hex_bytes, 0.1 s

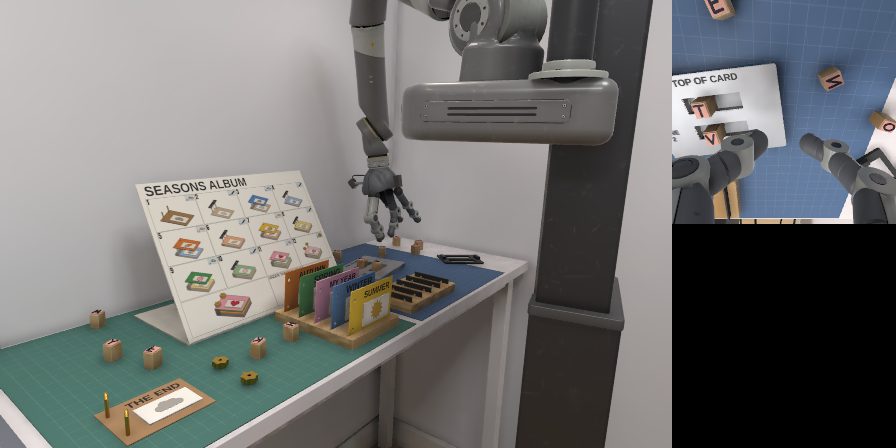R 140 281 1275, 13 99 -5, 63 -5 77, 30, tips 0 -28 176, 30 124 157, 0 26 178, -30 124 158. Base. Camera 1176, 0 20 98, 100 -1 0

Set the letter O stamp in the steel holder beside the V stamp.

80594184782778F885CD7800800800800800800800800800800800800800800800
